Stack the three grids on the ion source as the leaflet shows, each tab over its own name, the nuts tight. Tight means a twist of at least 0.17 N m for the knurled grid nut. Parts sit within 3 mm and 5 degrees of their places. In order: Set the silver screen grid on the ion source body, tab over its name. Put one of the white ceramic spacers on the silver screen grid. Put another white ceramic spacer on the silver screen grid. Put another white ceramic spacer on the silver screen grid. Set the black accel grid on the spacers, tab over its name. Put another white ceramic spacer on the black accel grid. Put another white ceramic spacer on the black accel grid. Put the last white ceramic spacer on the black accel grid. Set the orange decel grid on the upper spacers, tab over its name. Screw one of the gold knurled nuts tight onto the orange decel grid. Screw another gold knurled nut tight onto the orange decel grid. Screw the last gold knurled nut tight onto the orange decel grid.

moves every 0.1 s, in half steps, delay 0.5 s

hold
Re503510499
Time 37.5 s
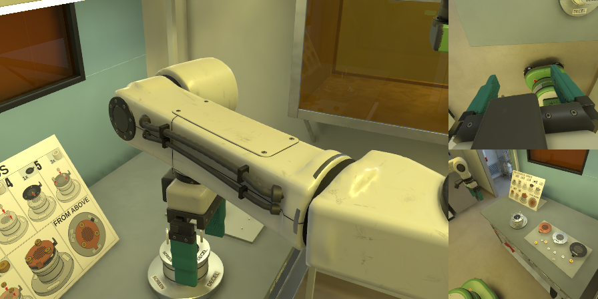C527 R494601366500600500532500595094e547544303

Re502526504
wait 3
B501498500
B505492500
B510481500
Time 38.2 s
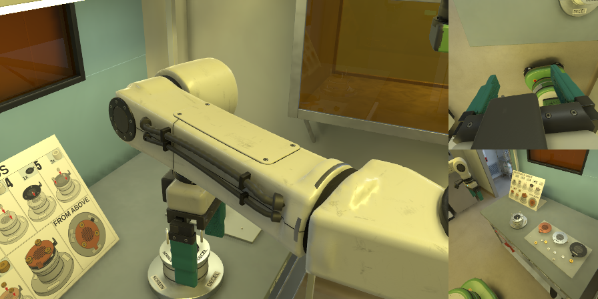C527 R493601366500600500532500595094e547548303

B516471501
B521462501
B524455501
B527450501
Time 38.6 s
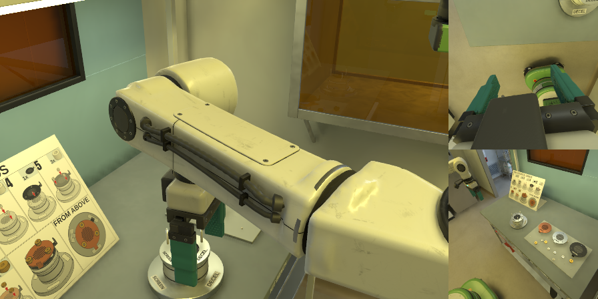C527 R493601367500600500532500595094e547548305

B529447500
B529447501
B528449501
B525453500
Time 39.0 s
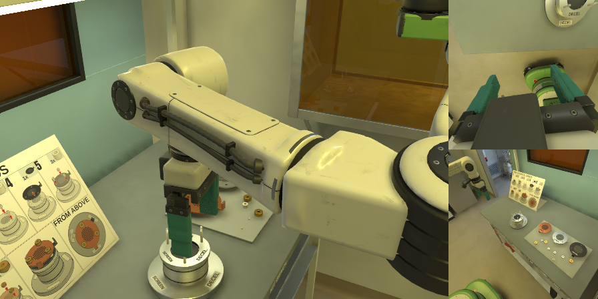C527 R490601386500600500531500595094e544548323

B522460500
B517470501
B511480501
hold
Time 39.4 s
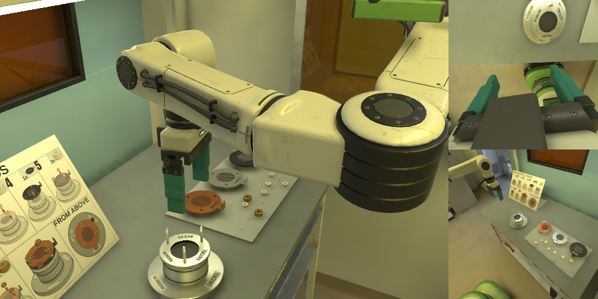C527 R485601411500600500531500595094e539548349

hold
hold
hold
hold
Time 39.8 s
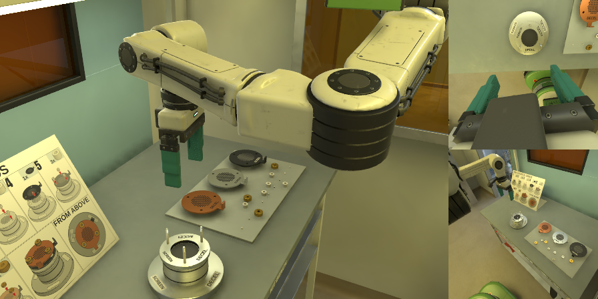C527 R482601426500600500531500595094e536547364

hold
R507508519500492500460 B500500500
R515518540500482500460
R523530564500474500460
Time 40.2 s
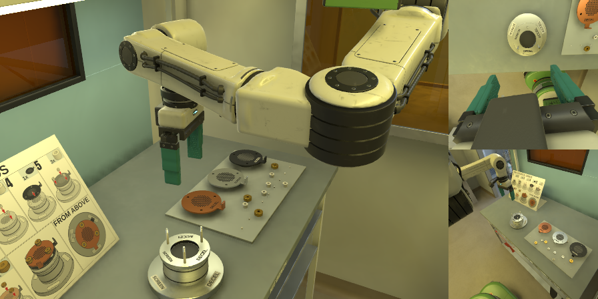C527 R482601427500600500531500595094e536548365

R529538577500466500500
R532542588500462500460e460538541
R532542588500462500460
R533542587500462500460
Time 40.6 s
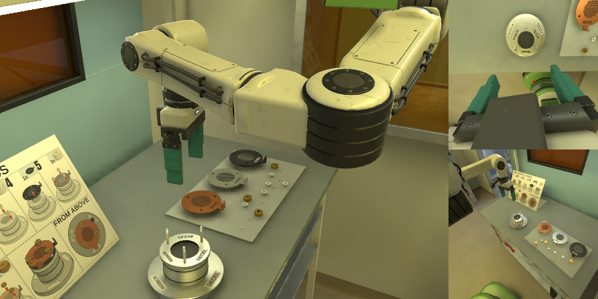C527 R484603431500600500525500597094e535550367

R533542590500460500467
R533542590500460500500
R532542588502462501500
R532542588502462501500e472548570
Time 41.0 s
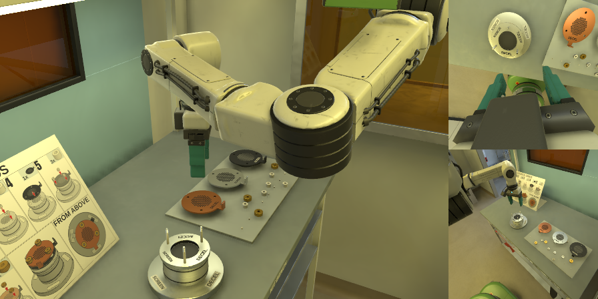C527 R490611449500600500498500600059e526558375

R532542588500462500500
R532542588500460500500
R533542587500460500500
R533542587502462501500e494546581
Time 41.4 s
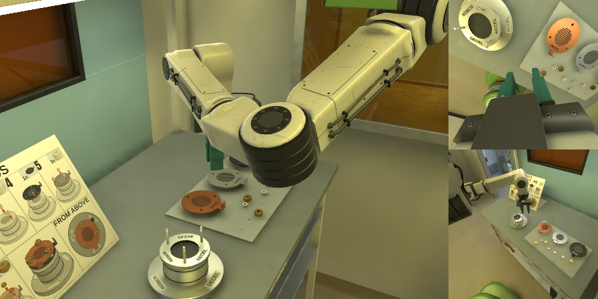C527 R497621468500600500469500595026e519570389

R532542588502462501500
R532542588500462500500
R533542590500462500500
R533544587502462501500e512536583
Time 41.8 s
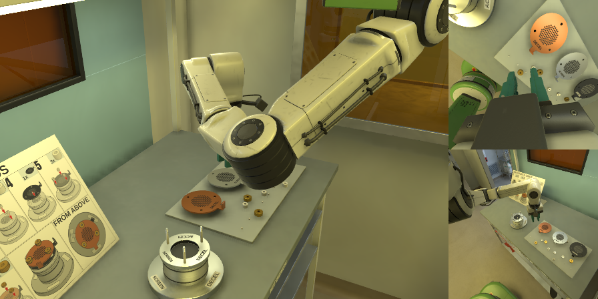C527 R504630488500600500443501582026e515581406

R530548580502464501500e514532575
R521550560502474501500e518528554
R513548536502484501500e519522531
R505528515
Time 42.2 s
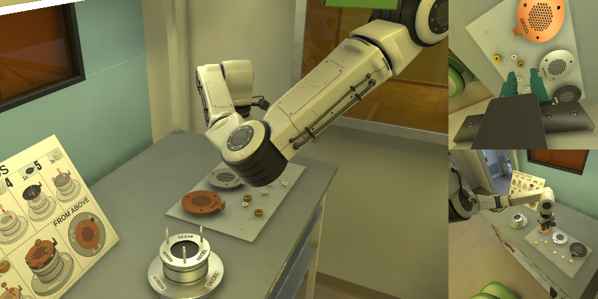C527 R510640507501600499422501563026e515591425

hold
hold
hold
R502516501
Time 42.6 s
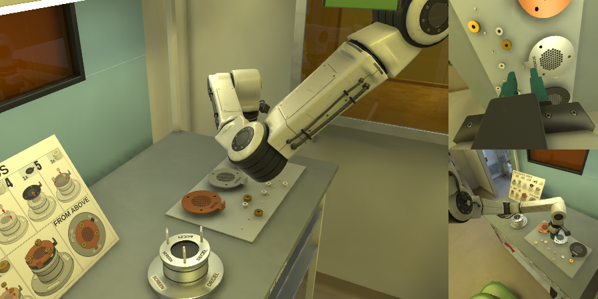C527 R515650520500600500411501546026e519597438

R503532502
R505544503
R503548502
R503544502
R502532501e506504502
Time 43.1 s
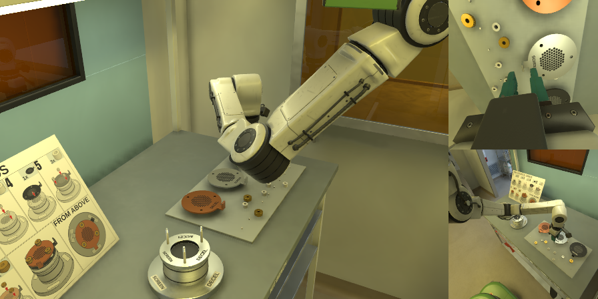C527 R515652521500600500411500545026e519598438

R500516500
hold
hold
R501498498500500500474
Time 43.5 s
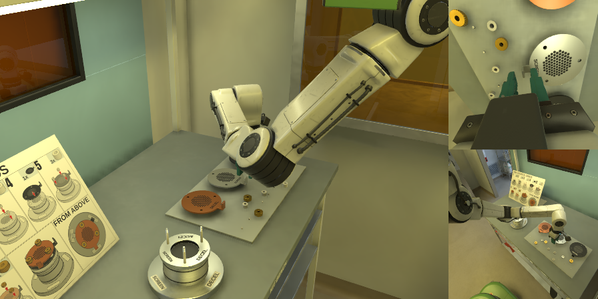C527 R516662521500600500411500545026e523601438

hold
hold
hold
hold
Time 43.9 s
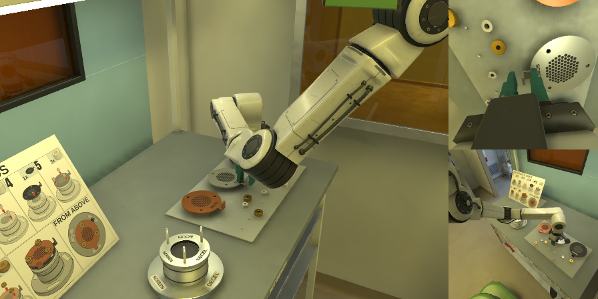C527 R516665521500600500411500545026e523601439

hold
hold
hold
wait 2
R500478500
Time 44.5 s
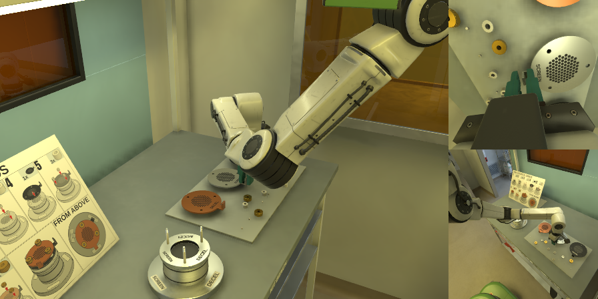C527 R516665521500600500411500545006e523601438

R499456497500502500500
R491436485500510500500
R482430468500520500500e470470469
R477446455500530500500e469466455
R473468445500536500500e479468447
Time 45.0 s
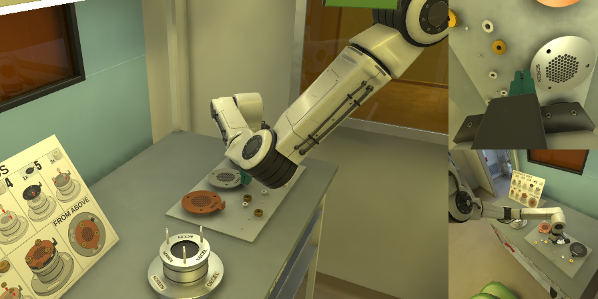C527 R516664521500600500411500545004e523601438

R472478442500536500500e484470443
R471478441500536500500e486468444
R471476441499538502500e487466445
R471476441499538502500e490464444
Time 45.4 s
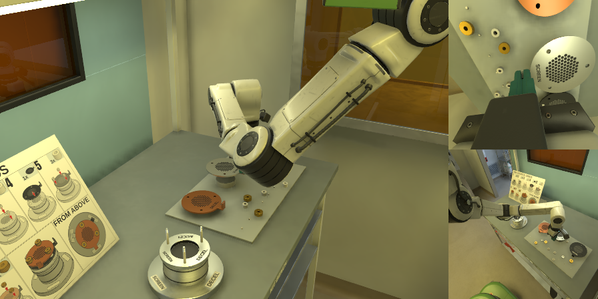C527 R514651516500600500416500554004e518595432

R472476442500536500500e492464445
R471478441500536500500e495464445
R471478441500536500500e496462446
R472478442500536500500e498460447
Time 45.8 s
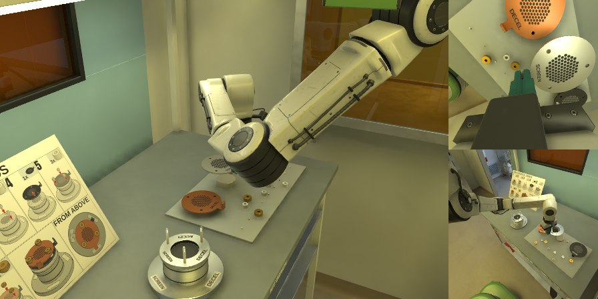C527 R508646504500600500434500575004e515588420

R472480442500536500500e501460449
R471482441500536500500
R470486443500536500500
R470490443500536500500
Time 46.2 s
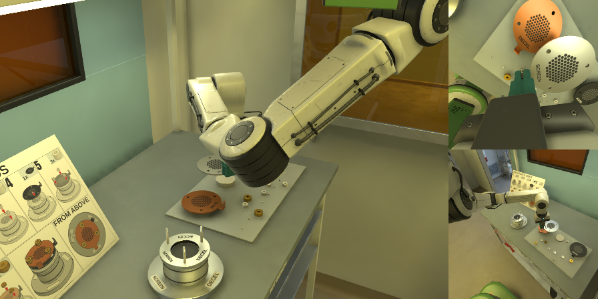C527 R502642491500600500458500591004e514580408

R472494442500536500500
R472496442500536500500
R471498441502536501500e514466459
R472498442502536501500
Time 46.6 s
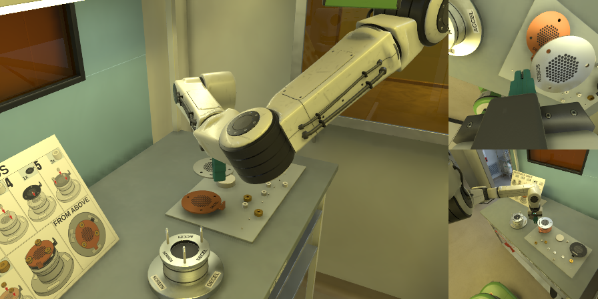C527 R495638478500600500484500599004e515572397

R478498453500530500500
R482498465500522500500
R489498479500512500500
R497498493
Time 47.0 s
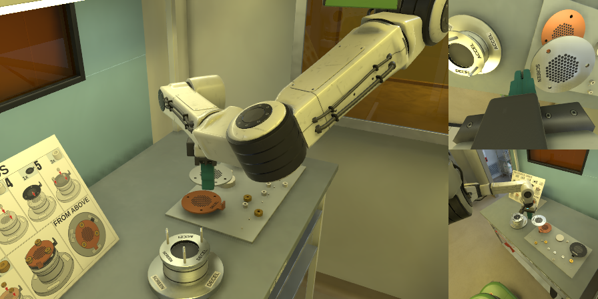C527 R489637466500600500512500599004e518566388

R500500500500502500500
hold
hold
R493498489500506500500
